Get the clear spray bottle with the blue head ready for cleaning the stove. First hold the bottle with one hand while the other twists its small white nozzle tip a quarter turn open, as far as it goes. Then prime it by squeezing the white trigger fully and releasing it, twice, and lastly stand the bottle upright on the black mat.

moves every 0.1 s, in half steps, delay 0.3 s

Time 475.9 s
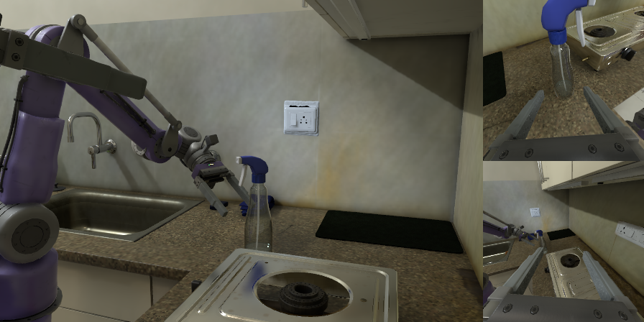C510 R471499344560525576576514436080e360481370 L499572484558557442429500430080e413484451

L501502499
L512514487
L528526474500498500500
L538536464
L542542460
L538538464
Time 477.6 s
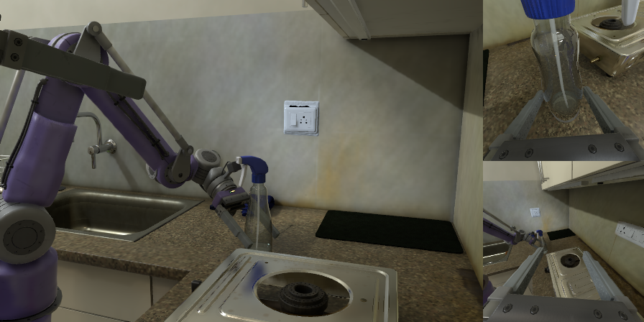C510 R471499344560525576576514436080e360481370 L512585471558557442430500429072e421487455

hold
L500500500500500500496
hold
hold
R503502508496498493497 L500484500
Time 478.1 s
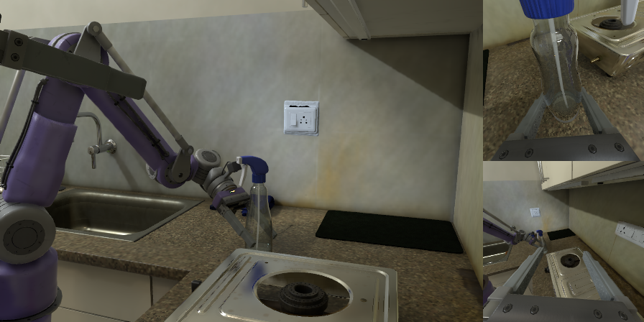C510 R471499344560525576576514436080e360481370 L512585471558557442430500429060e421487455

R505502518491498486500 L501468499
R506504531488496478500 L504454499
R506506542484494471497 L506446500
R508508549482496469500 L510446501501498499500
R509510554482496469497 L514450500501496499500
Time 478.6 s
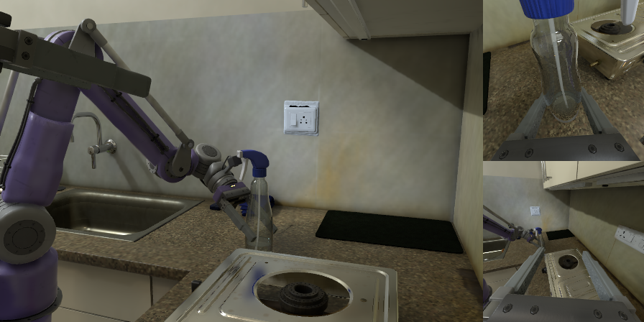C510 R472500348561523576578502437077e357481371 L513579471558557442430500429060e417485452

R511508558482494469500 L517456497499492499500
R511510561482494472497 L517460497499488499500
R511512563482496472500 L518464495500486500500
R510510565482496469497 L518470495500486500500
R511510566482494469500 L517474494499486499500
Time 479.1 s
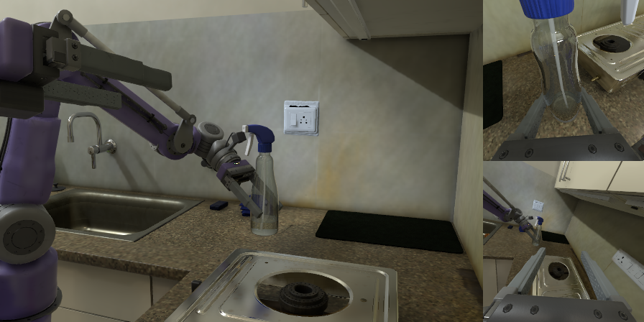C510 R475502364563518576577469444069e348482372 L517566471562557446434500425060e410483445

R513512568482494469497 L517476491499484499500
R513512570484496471500 L517480488500484500500
R513512570484496471497 L512484487500486500500
R511510569481494471500 L511486486500486500500
R513510568481494471497 L508490483500484500500
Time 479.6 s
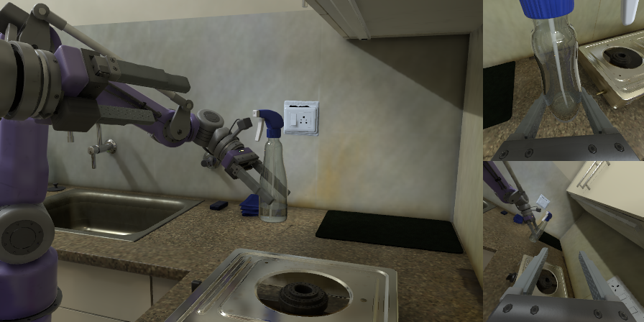C510 R479506383564512576566440454063e341483367 L522559468568557455445500416060e404482440

R513510568482494469500 L504492479499484499500
R514510566484494471497 L498492476499484499500
R514510563484496471500 L492496473501486499500
R514510561482496469497 L488498469501486499500
R512508556481494471500 L481500465500484500500
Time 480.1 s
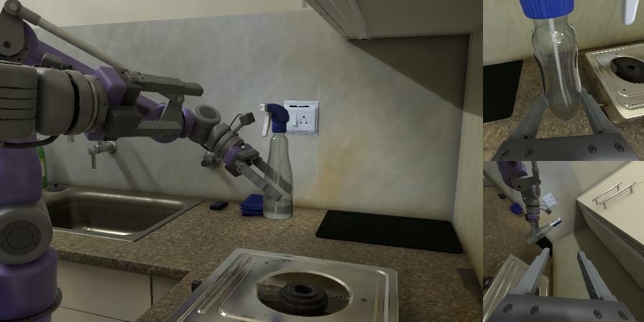C510 R482508402562507578547417470054e342483359 L523556463574557465458500409060e396481436

R512506554482494472497 L475502462500486500500
R514506549484494471500 L468502455499488499500
R512506545482494469497 L462502453499488499500
R512504537482496472500 L457504453500492500500
R512502528487496476497 L455504454500496500500
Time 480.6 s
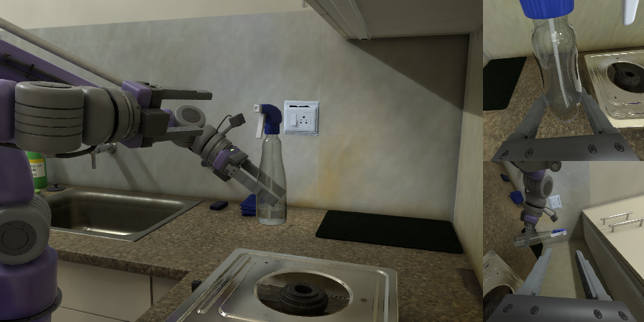C510 R486511417560502580522403487048e350482354 L518556453579557476471500404060e380482431

R509500520488496480500 L460502461
R507500513491498486497 L468502469
R503500506496498493500 L481502482499500501500
R500500503499500499497
hold
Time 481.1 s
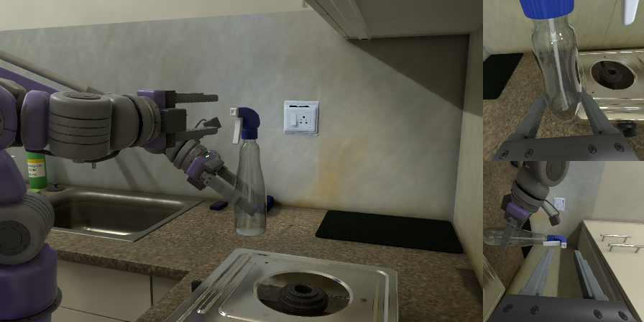C510 R489511425557500582501400499039e356481353 L507557442580557480475500403060e363486431

R500500500500500500496
hold
hold
hold
hold
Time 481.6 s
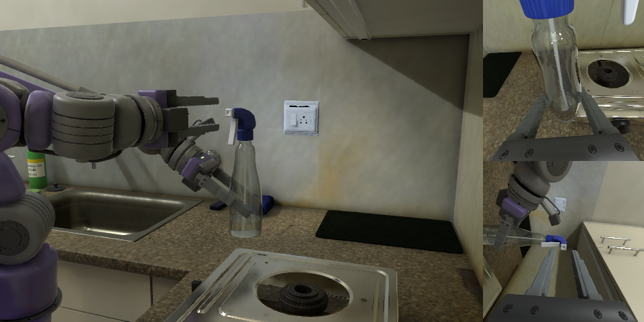C510 R489511425557500582500400500032e356481353 L506557441580557479475500403060e362487431

R509500514
R520500528500498500496
R525500532
R522500529499500501492
R513500521
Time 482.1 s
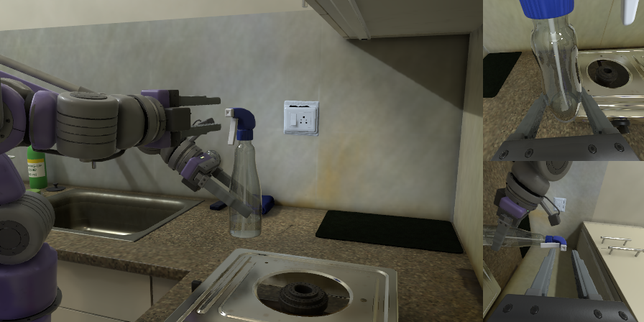C510 R491511428557500582500400500032e359481354 L506557441580557479475500403060e362487431

R509500511
hold
R501500501
R500500500500500500486
hold
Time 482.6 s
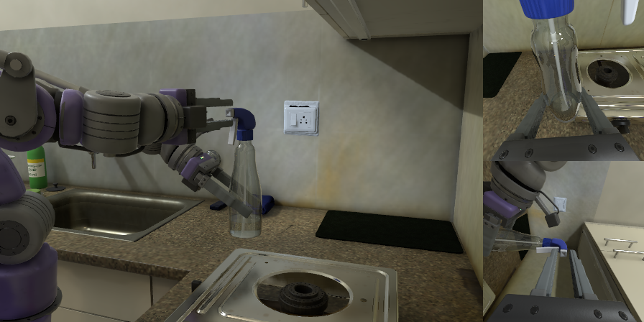C510 R495511433557501582500400501024e364481354 L506557441580557479475500403060e362487431

hold
hold
R500500500500500500496
R500500500500500500504
hold
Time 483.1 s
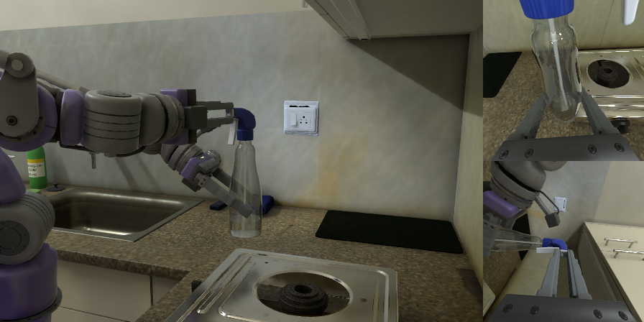C510 R495511433557501582500400501014e364481354 L506557441580557479475500403060e362487431

hold
R500500500519500527500
R500500500538500556500
R500500500551500574500
R500500500558500584500 L500498500501498499500
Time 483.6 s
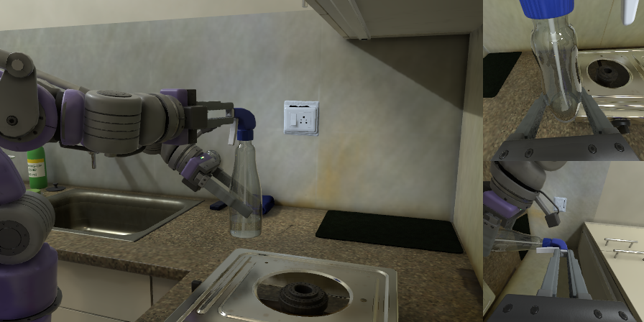C510 R495511433557501582508400495013e364481354 L506557441580557479475500403060e362487431

R500500500561500589500
R499500501561500589500
R499502501558502587500
R499502501552502578500
R500500500541500561500
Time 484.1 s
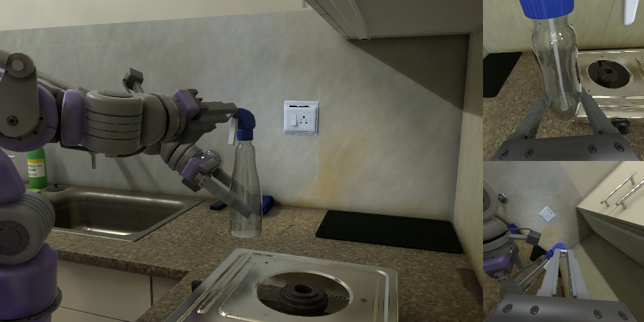C510 R495511433556500583572450452013e364481354 L506557441580557480476500403060e361487432

R501500501529500542500
R501502501515500522500
hold
hold
R499500501500500503512
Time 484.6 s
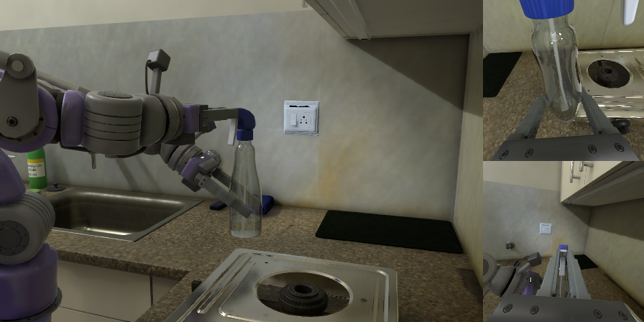C510 R495511432556500583582506444014e364481354 L506558441580557480475500403060e361487431

hold
hold
hold
R497500497500500500514
R491500483 L500500500499502501500
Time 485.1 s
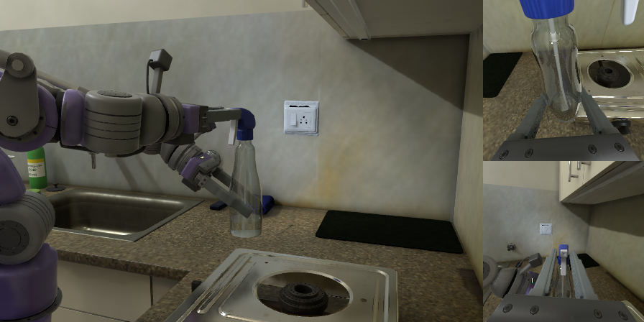C510 R495511433556501583582507444026e364481354 L506557441580557480476501403060e361487432

R485502469499498499516 L499500499499506501500
R485504466489488497500 L499500499500516500500
R491506472482480496513 L499500496500526500500
R503508483479476496500 L501500496501532501500
R507510493476474496511 L501500496501534501500
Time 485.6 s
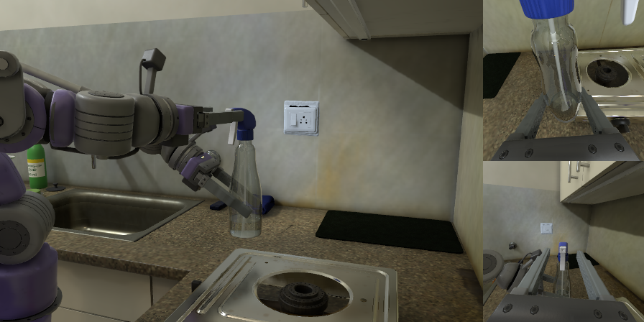C510 R492512427553503585585504447056e362481354 L506557441578557475470500405060e363486430

R510510498476474499500 L499500496500532500500
R511510500476474502500 L496498496500532500500
R513510501476474502500 L496498496500534500500
R514510503477474503500 L497500497500534500500
R513510507476476505500 L497500497500534500500
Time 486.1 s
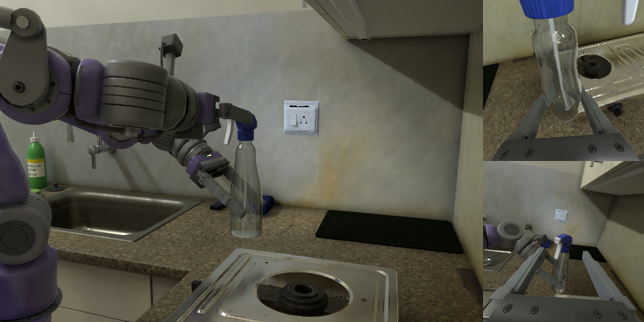C510 R494514425532522592595494469078e372481356 L505557440567557453443501418060e376483429

R510512507477476506500 L497500497500532500500
R506512508479474507500 L496500496500532500500
R506512511478474509500 L497500497501532501500
R506516523479476510500 L497500497501532501500
R506520534483480509500 L497500497500528500500
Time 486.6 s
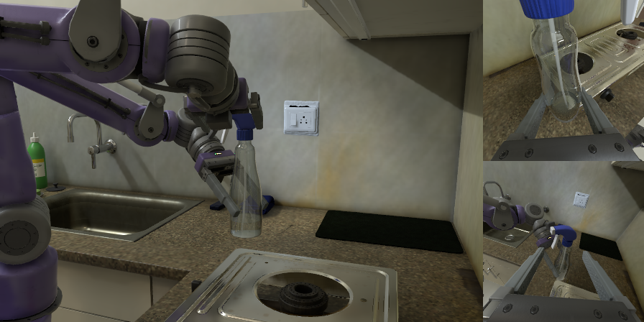C510 R497517426508543590600494494078e389485358 L504557438549557435420501440060e391481434

R504524548489488506500 L499500499500516500500
R498528559 L497498500500506500500
R494526558 L497498500
R495522548
R498516534
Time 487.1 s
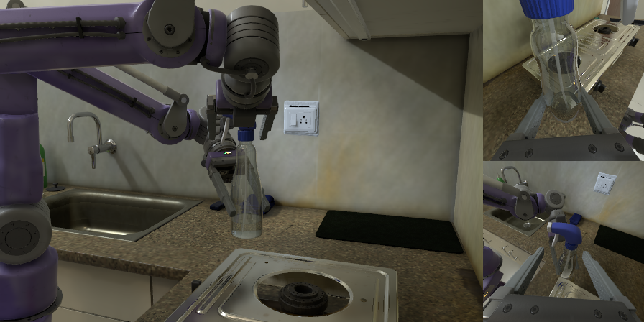C510 R498523437491555583600501509078e402491363 L504558438535558426410501457060e399481438

R498510523
R497506511
R499502504
hold
hold
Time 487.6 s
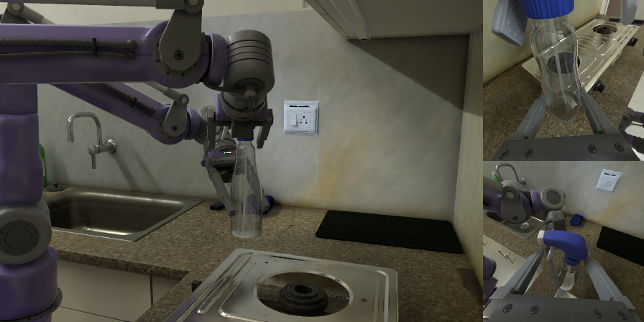C510 R497527446492554584600501509078e402491366 L504558438535558426410501457060e399481438

R501500499500500500484
R501500499500500500472
R504500499
R507500498500500500472
R506500500
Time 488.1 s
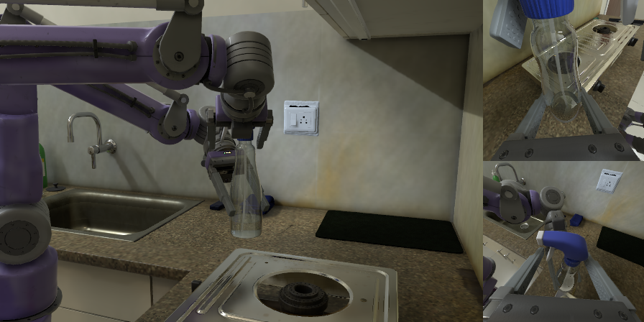C510 R497527446492554584600501509068e402491366 L504557438535558426410501457060e399481438

R500500500500498503460
R500500500499500504460
R497500500499500504490
R497500500499498504490
R497500500500498506490
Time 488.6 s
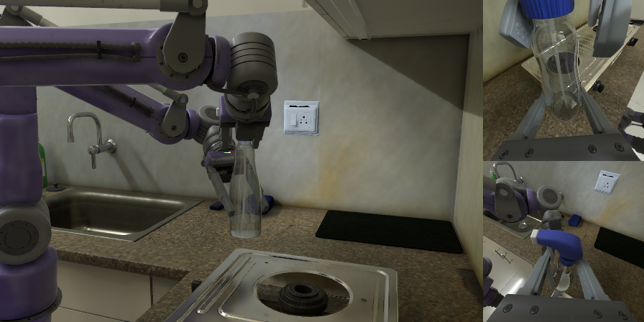C510 R499527446493554584600499509045e403492366 L504558438535558427410500457060e399481438

hold
hold
hold
hold
R493500499499500504511
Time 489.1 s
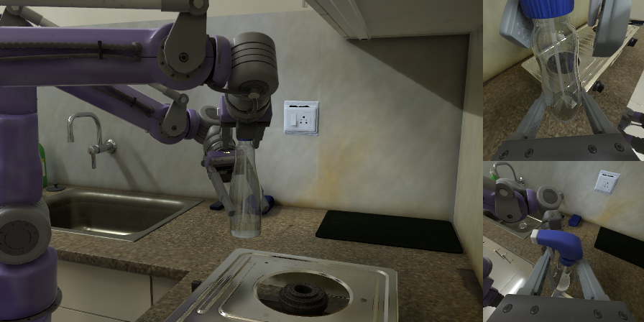C510 R499527446493554584600499509045e404492366 L504558438535558427410500457060e399481438

R490500499499500504523
R487500499
R490500499500498503520
hold
R499500499500500503479
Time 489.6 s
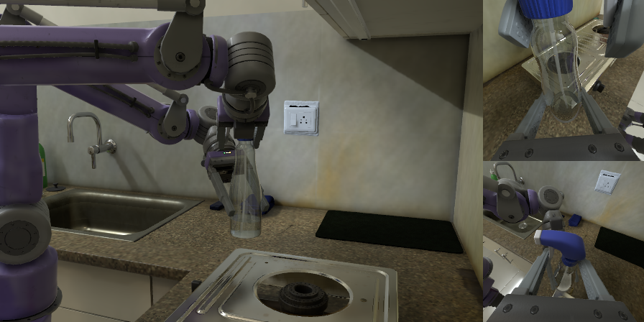C510 R498527446493554584600500509068e402491366 L504558438535558426410501457060e399481438

R503500500
R507500501500500500468
R507500501
R501500501500500503460
R500500500499500504460
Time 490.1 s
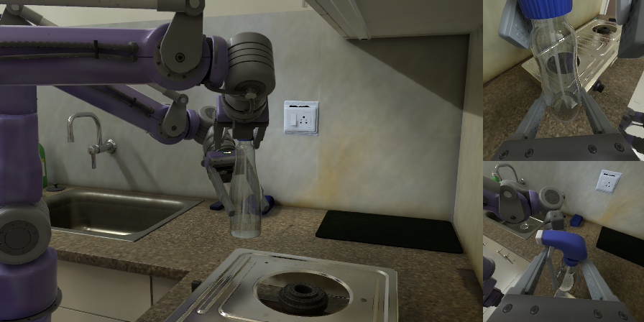C510 R499527446493554584600500509048e403492366 L503558438535558426410501457060e399481437

R499500499499498504490
R497500500499498504490
R496500499499500504490
hold
hold
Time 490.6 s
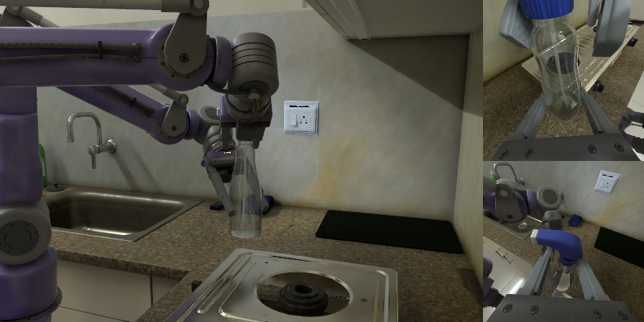C510 R499527446493554584600500509045e404492366 L504558438535558427410500457060e399481438

hold
hold
R494500500499498504511
R490500499499498504523
R490500499
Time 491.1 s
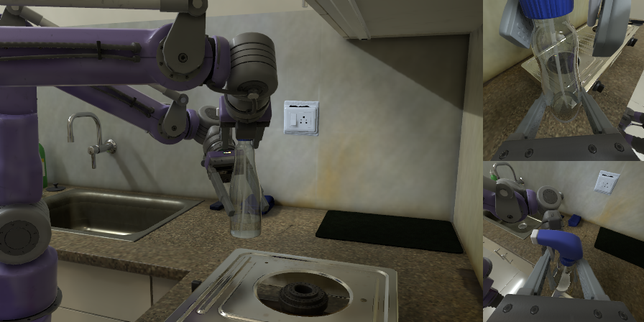C510 R499527446493554584600499509045e403492366 L503558438535558426410501457060e399481438

R493502499499500501508
hold
R499500499500500500504 L501500504
R500500494 L502500524
R501500482 L505498549
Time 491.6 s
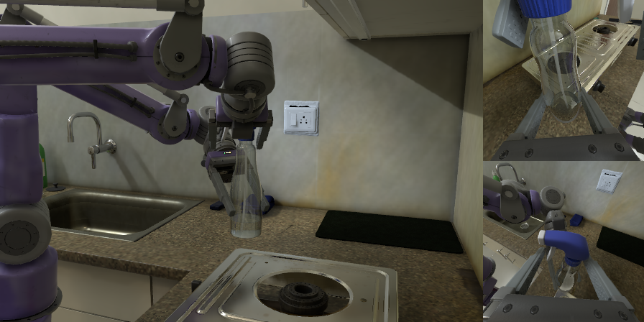C510 R497527446492554584600501509075e402491365 L504557438536558426410501457060e399481438

R503502456 L520498575
R506502433 L536498590500498500500
R509502428 L551498591500494500500
R506502433 L561498587500490500500
R503502453 L569498581500482500500
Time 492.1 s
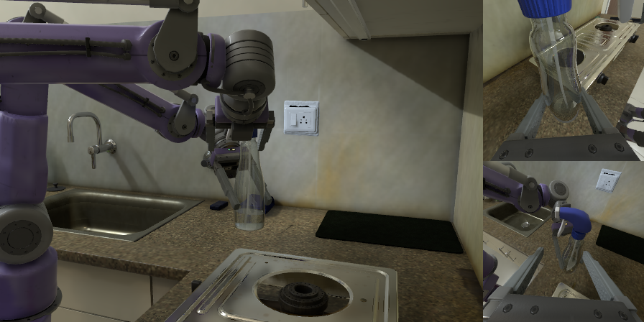C510 R498528437492554584600501509079e401491363 L508557453536557426410501457060e409482443

R501502476 L575498578500476500500
R501500490 L581500575500476500500
L583502572500474500500
L586504569500472500500
L588504568500472500500
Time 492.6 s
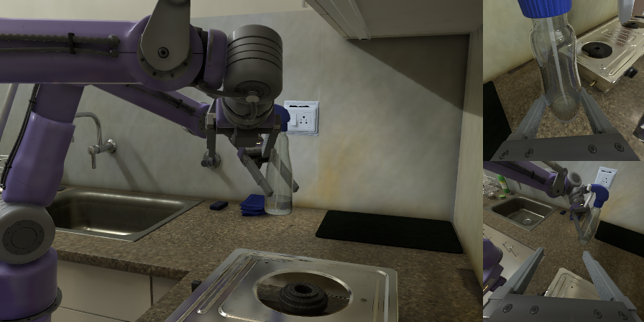C510 R499528426492554584600501509079e401490361 L527557476547557433418500443060e423488456

L589506566501472499500
L589510566501472499500
L589512563500470500500
L590516562500470500500
L589520561500468500500
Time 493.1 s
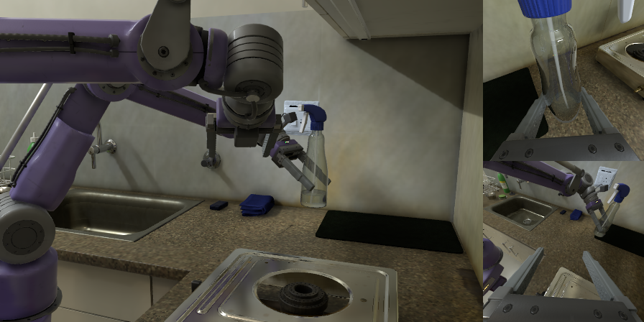C510 R499528426492554584600501509079e401490361 L552559495562558447435500424060e435496465

L589526561501464499500
L583534558501464499500
L576542554500466500500
L562552546500474500500
L549558536501484499500
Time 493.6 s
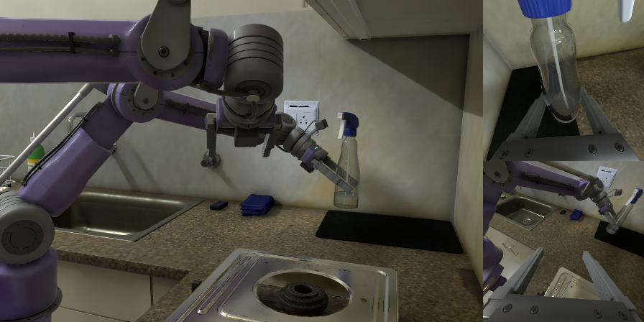C510 R499528426492554584600501509079e401490361 L576566512575558468461500408060e446507473

L532556522
L516550512500498500500
L506536506
L501526501
L501516499
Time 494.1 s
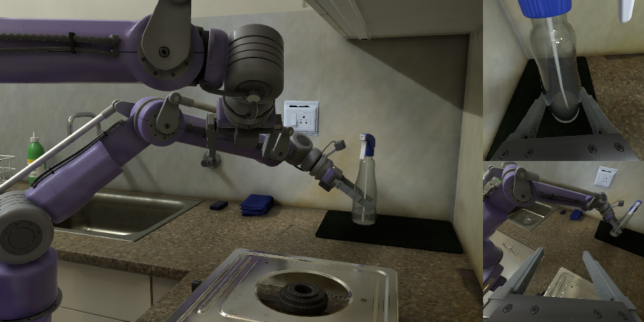C510 R499528426492554584600501509079e401490361 L587581520579557478473500404060e454520478

L501508499
L500504500
hold
hold
hold
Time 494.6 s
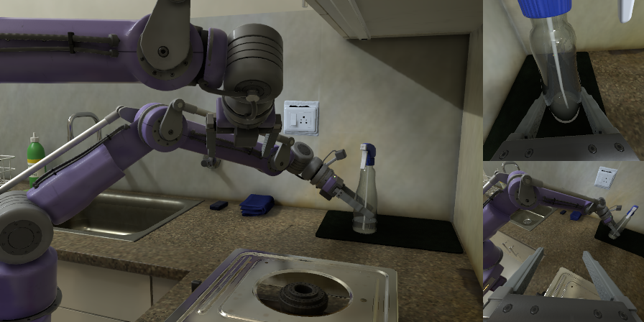C510 R499528426492554584600501509079e401490361 L588584521579557478473500404060e455521478

L500500500500500500500
hold
hold
hold
L500500500
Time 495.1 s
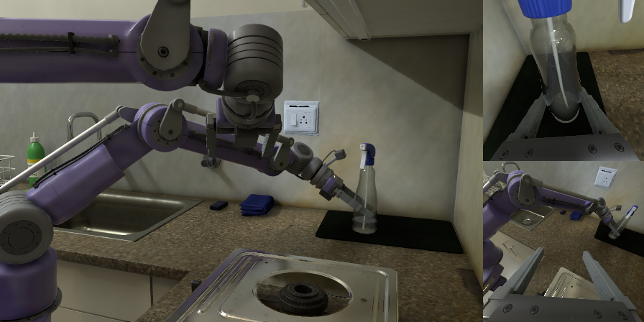C510 R499528426492554584600501509079e401490361 L588584521579557478473500404060e455521478

hold
hold
hold
L500500500500500500515
hold
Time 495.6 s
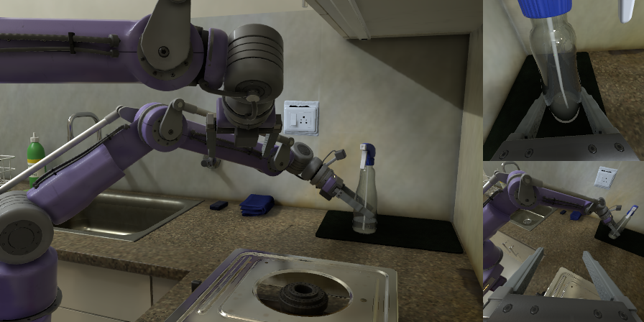C510 R499528426492554584600501509079e401490361 L588584521579557478473500404060e455521478

hold
hold
L500500500500500500505
L490494502
L475484506
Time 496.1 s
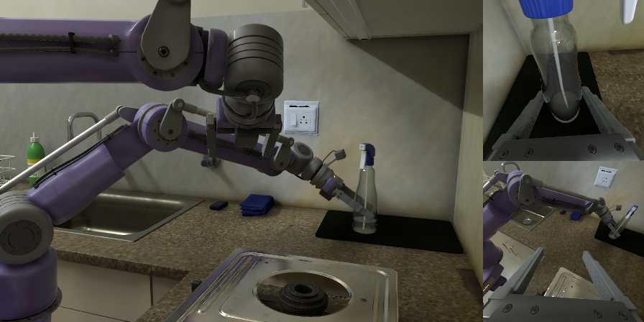C510 R499528426492554584600501509079e401490361 L588584521579557478473500404075e455521478

L454466514500500503500
L435446518
L424434521500500500500
L423430520
L435434518
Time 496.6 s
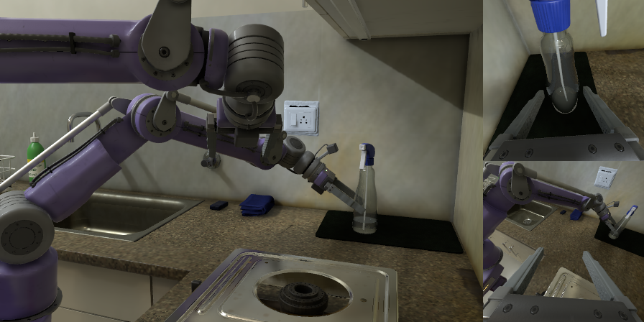C510 R499528426492554584600501509079e401490361 L578577523579558478474500404080e449513477

L451446514
L469466509
L487486504
hold
hold
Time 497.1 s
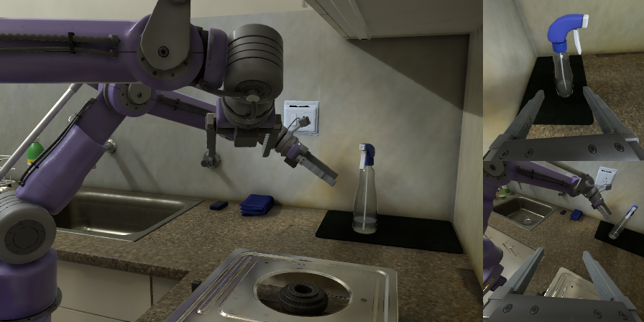C510 R499528426492554584600501509079e401490361 L562561527579558478474500404080e438501473

hold
hold
hold
hold
hold
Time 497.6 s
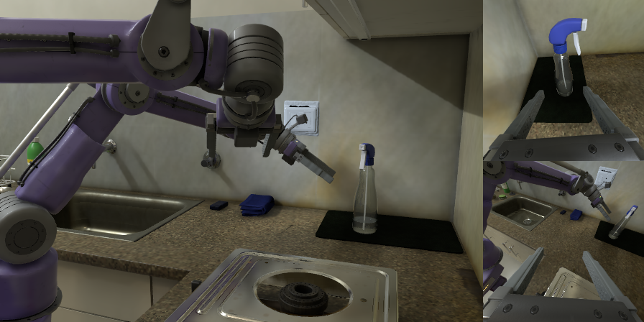C510 R499528426492554584600501509079e401490361 L562561528579558478473500404080e438501473

hold
hold
hold
hold
hold
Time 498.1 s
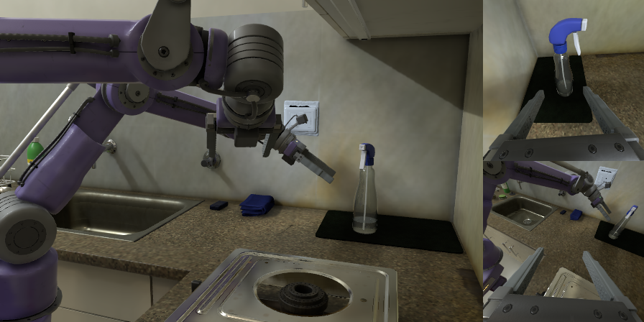C510 R499528426492554584600501509079e401490361 L562561528579558478473500404080e438501473

done
